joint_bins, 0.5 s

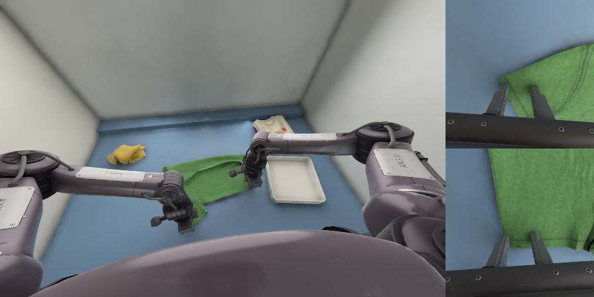R joints 70 45 -103 104 -67 -20 48, 392 -179 14, 0 0 -100, 99 15 0, 33. L joints 74 32 -117 120 -65 -29 91, 272 103 17, 0 0 -100, 99 10 0, 35. Torso joints 787. Base. Camera 127 -12 689, 59 -9 -80, -16 -99 0

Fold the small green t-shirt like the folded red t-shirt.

128 128 128 128 128 128 128 70 127 128 128 127 129 127 127 75 128 128 128 128
